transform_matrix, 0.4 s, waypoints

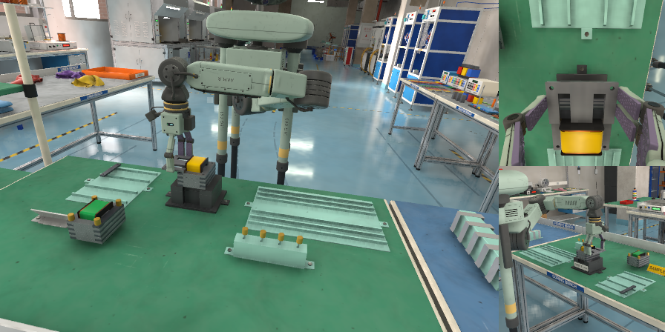R 600 -135 114, 0 0 -100, -100 -1 0, 96. Base. Camera 1325 186 466, -90 -14 -42, -18 98 6
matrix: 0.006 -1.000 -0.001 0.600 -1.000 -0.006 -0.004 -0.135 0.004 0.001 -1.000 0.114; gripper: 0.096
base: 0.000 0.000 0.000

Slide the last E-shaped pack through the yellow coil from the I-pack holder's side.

matrix: 0.009 -1.000 -0.001 0.599 -1.000 -0.009 -0.004 -0.099 0.003 0.001 -1.000 0.114; gripper: 0.086
